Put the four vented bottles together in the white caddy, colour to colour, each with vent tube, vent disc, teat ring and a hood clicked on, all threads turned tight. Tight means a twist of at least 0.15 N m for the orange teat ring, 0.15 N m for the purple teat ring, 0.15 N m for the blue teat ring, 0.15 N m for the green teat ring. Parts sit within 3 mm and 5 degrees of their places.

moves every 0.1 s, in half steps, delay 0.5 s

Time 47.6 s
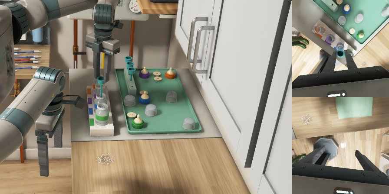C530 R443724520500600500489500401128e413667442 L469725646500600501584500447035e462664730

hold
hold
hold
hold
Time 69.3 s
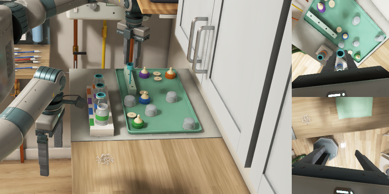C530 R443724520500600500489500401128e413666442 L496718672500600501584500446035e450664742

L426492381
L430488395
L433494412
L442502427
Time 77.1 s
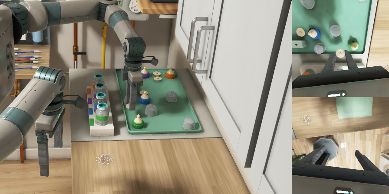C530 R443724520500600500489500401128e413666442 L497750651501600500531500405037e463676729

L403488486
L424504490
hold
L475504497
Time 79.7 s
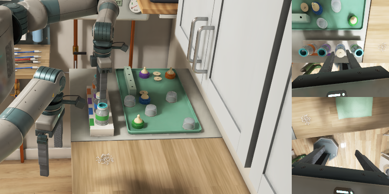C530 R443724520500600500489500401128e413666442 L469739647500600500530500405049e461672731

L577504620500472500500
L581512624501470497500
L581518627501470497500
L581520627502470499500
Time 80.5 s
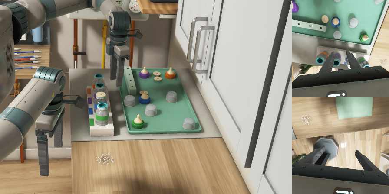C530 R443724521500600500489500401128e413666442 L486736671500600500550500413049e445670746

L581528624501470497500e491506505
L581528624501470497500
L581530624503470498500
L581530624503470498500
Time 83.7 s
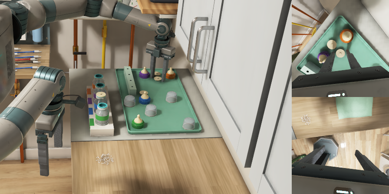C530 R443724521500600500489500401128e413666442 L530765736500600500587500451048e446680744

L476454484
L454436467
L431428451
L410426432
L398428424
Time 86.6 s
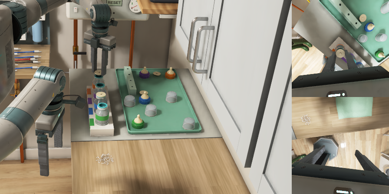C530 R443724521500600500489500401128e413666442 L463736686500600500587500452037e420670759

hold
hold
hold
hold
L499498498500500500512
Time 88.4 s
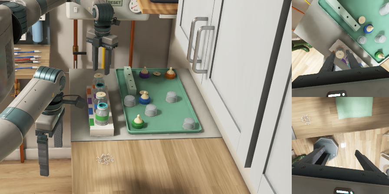C530 R443724520500600500489500401128e413666442 L468734690500600500586500449049e418670759

L611530611502520496500
L613532610503520498500
L611536611503518498500e553504480
L613538610502518499500
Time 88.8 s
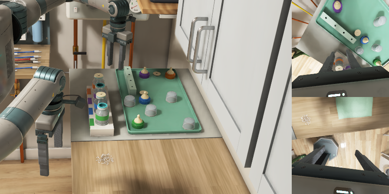C530 R443724521500600500489500401128e413666442 L484736706499600499581500441049e418671760

L613538610502518496500
L610538606502518496500
L605536600502518496500
L591534590503516498500
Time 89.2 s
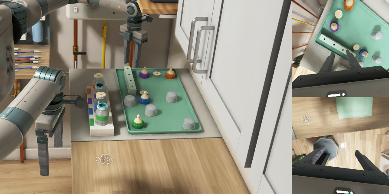C530 R443724521500600500489500401128e413666442 L501741722499600499574500433049e424672757

L578528575503514498500
L551518551
hold
hold
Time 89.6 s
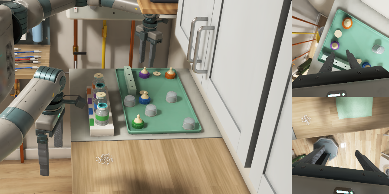C530 R443724521500600500489500401128e413666442 L518747739499600499568500427049e434674752

hold
hold
hold
L499498498
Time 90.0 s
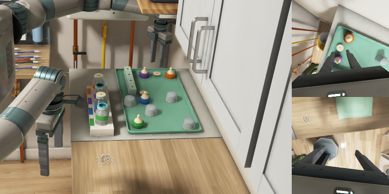C530 R443724521500600500489500401128e413666442 L528751748499600499563500423049e443676747

hold
hold
L498496497
hold
hold
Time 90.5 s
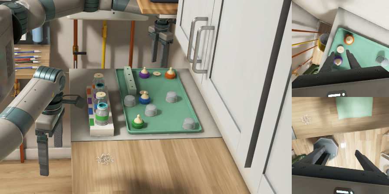C530 R443724521500600500489500401128e413666442 L529751749500600500563500423049e443676747

L498526497
L498556497
L498576497
L499576498
L497554499
L497530499
hold
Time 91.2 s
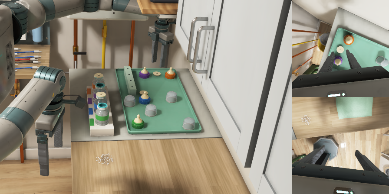C530 R443724521500600500489500401128e413666442 L529752749500600500563500423049e443676746

hold
hold
hold
L497498499500500500485
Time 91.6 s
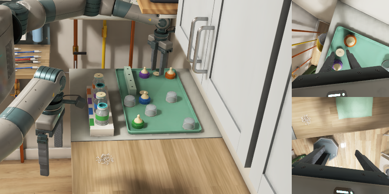C530 R443724521500600500489500401128e413666442 L529763748500600500563500423049e445680745

hold
hold
hold
L495484496
L492460491500500500496
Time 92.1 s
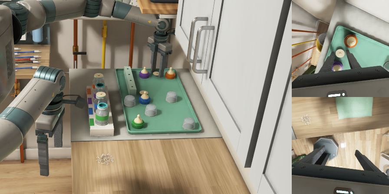C530 R443724521500600500489500401128e413666442 L529765748500600500563500423049e445681745

L483434475
L467416457
L449410435
L433414416e448466534
L422422402e453468531
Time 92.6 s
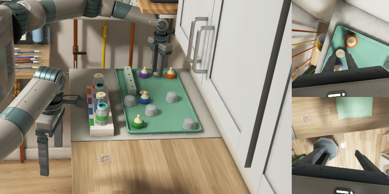C530 R443724521500600500489500401128e413666442 L529765748500600500563500423037e445681745

L415434393
L413444386
L409452384
L408456382
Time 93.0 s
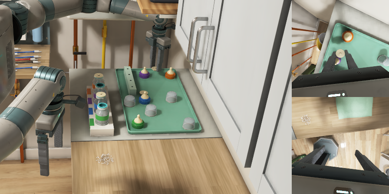C530 R443724521500600500489500401128e413666442 L525754743500600501563500423037e440677749

L407462381
L406466382
L405470380
L406476379e506492494
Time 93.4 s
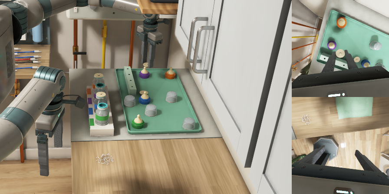C530 R443724521500600500489500401128e413666442 L512743726501600501563500423037e430672754

L405478377e518490491
L405482377e528490485
L405488377e536492483
L406494379
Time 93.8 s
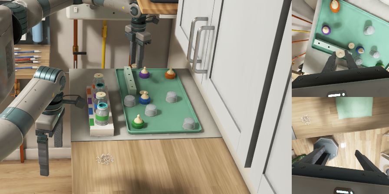C530 R443724521500600500489500401128e413666442 L499737709501600501563500423037e427671756

L408498382
L416504392
L427512406
L444514431
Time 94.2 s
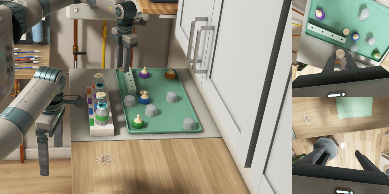C530 R443724521500600500489500401128e413666442 L485734690501600501563500423037e430670754

L464510456
L480506479
hold
hold
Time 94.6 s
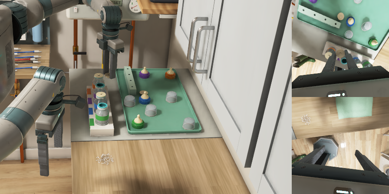C530 R443724520500600500489500401128e413666442 L473734675501600501563500423037e436669751

hold
hold
L500512500
L500522500
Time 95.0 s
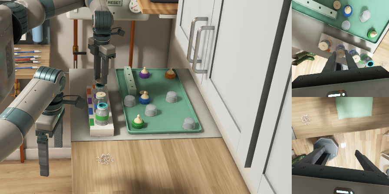C530 R443724520500600500489500401128e413666442 L466735666500600500563500423037e442670747

L498524501
hold
L498506501
hold
hold
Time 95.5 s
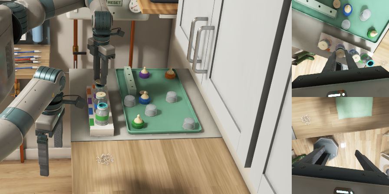C530 R443724520500600500489500401128e413666442 L466736666500600500563500423037e442671747

hold
hold
hold
L497498502
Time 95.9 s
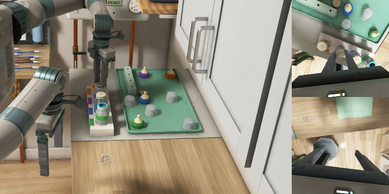C530 R443724520500600500489500401128e413666442 L466739666500600500563500423037e442672747

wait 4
L497500499500500500512
hold
hold
hold
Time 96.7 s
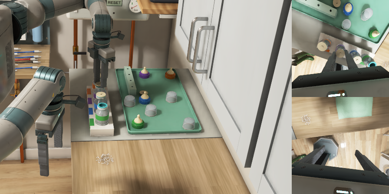C530 R443724520500600500489500401128e413666442 L466739667500600500563500423037e442672748

L501488502
L506470506
L523462519499498498500
L547468535
L572488555500496500500e478494511
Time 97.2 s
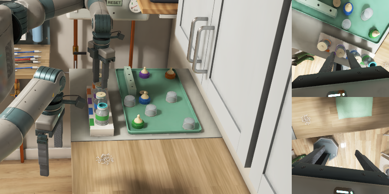C530 R443724520500600500489500401128e413666442 L466739666500600500563500423049e442672748

L593508570500494500500e481498511
L607526578500494500500
L613536584502494499500
L614544585502494499500
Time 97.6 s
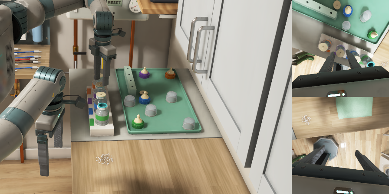C530 R443724520500600500489500401128e413666442 L469735668500600500564500423049e440671749

L614548585501492497500
L610550583501492497500
L608550580
L600548573502494496500
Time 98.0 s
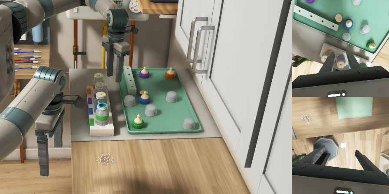C530 R443724520500600500489500401128e413666442 L482737677499600499565500424049e438670750

L586544562
L564534548501496497500
L539520530
hold
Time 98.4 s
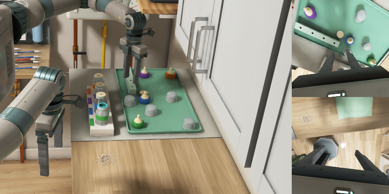C530 R443724521500600500489500401128e413666442 L502745692499600499569500427049e439674749

hold
hold
L497498499502500499500
hold
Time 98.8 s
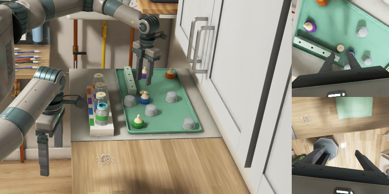C530 R443724521500600500489500401128e413666442 L512751700499600499570500429049e442676748

L495514496
L492542491e507506496
L491566489e509518492
L490578492e509522492
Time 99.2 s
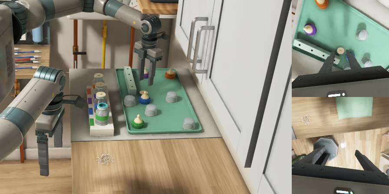C530 R443724521500600500489500401128e413666442 L514751701500600499570500429049e442676747

L495566496
hold
L497520499
hold
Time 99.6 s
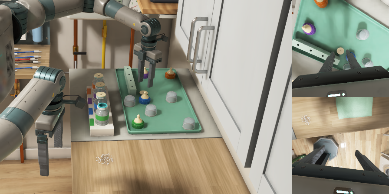C530 R443724521500600500489500401128e413667442 L513756700500600500570500429049e443677747

hold
hold
hold
L498498501500500500484
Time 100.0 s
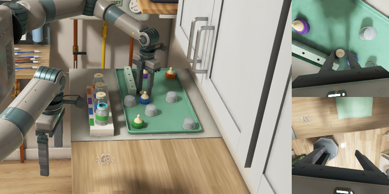C530 R443724521500600500489500401128e413666442 L513765699500600500570500429049e444680746

hold
hold
hold
L499484498
L499460498
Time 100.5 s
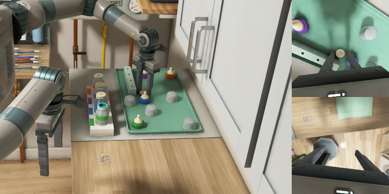C530 R443724521500600500489500401128e413666442 L513765699500600500570500429048e444680746

L496436493
L489418486
L477414462
L462414437
L448422410
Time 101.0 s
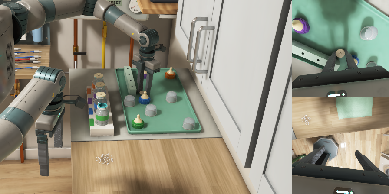C530 R443724521500600500489500401128e413666442 L513764699500600500570500429037e444679746

L439430394
L433440384
L431448381e541480471
L429454377e548480464
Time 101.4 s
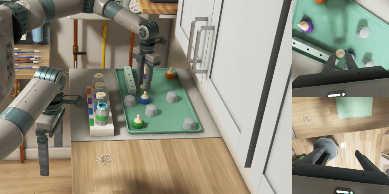C530 R443724521500600500489500401128e413666442 L511753697500600500570500429037e443676747

L426460377e557482454
L425466375e561488447
L426472372e568490438
L426478372e574488425
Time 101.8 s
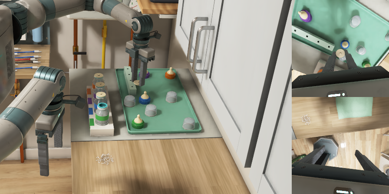C530 R443724520500600500489500401128e413666442 L503742681501600500570500429037e447673744

L426484372
L425490375
L427496378
L433504389
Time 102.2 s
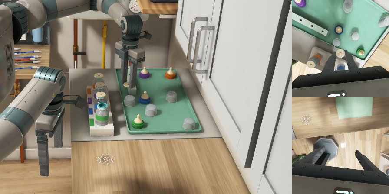C530 R443724520500600500489500401128e413666442 L492737662501600500570500429037e455670737

L442510404
L457510428e543506432
L472506456e526502458
Re503508501 Le511500479
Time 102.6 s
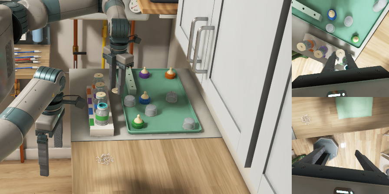C530 R443724520500600500489500401128e413666442 L481734643500600501570500429037e467669724

hold
hold
hold
hold
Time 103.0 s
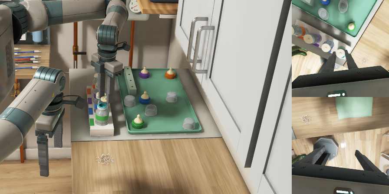C530 R443724520500600500489500401128e413666442 L474735629500600501570500429037e474670714

L499512503
L499522503
L499524503
hold
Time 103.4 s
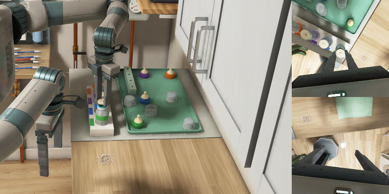C530 R443724520500600500489500401128e413667442 L472736627500600500570500429037e476670711

hold
hold
hold
L497498502500500500525
hold
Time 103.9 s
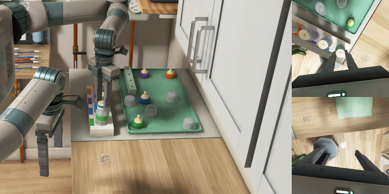C530 R443724520500600500489500401128e413667442 L472739627500600500570500429037e476672711

hold
hold
L501496502500494500500
L509480504500470500500
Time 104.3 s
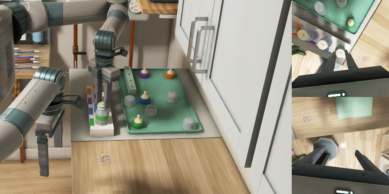C530 R443724520500600500489500401128e413667442 L472739627500600500570500429037e476672711

L523462507500442500500
L546458514499410498500e492468510
L570466519500388500500
L588488526500374500500
L600506526500364500500
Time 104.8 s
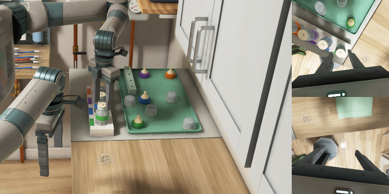C530 R443724520500600500489500401128e413667442 L472739627500600500571500429062e475672712

L601528528500360500500
L598544527501358497500
L593558526501358497500e500530500
L584568524501360497500
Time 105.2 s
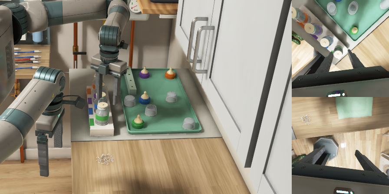C530 R443725520500600500489500401128e413667442 L478734628500600500592500460062e475668713

L573572521501370497500
L558568519501388497500
L538550512501422497500
L519528508501456497500
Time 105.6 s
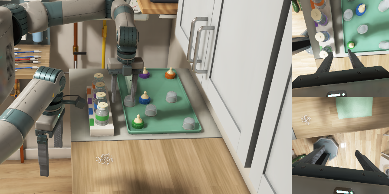C530 R443724520500600500489500401128e413667442 L493737632499600500595501531062e474670715

hold
hold
hold
hold
